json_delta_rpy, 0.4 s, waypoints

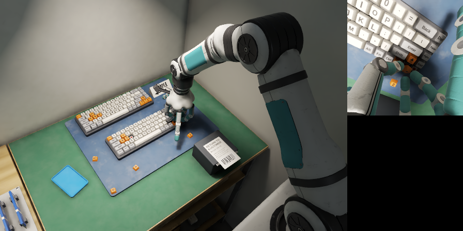R 618 -123 59, 0 0 -100, -44 -90 0, 18, tips 0 -17 146, 109 -35 133, 10 14 147, -10 14 146, -104 -34 137. Base. Camera 107 382 895, 48 -45 -75, -63 -77 5

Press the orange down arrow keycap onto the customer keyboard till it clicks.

{"arm": {"position": {"x": -3.7, "y": -1.0, "z": 11.3}, "rotation": {"roll": 1.0, "pitch": -2.0, "yaw": -4.6}, "grip": 0.16, "thumb": {"thumb_x": 0.0, "thumb_y": -4.0, "thumb_z": 0.0}, "index": {"index_x": 4.5, "index_y": -1.4, "index_z": -3.3}, "middle": {"middle_x": 2.0, "middle_y": 3.0, "middle_z": 0.0}, "ring": {"ring_x": -2.0, "ring_y": 3.0, "ring_z": 0.0}, "little": {"little_x": -6.0, "little_y": -2.1, "little_z": -5.4}}}
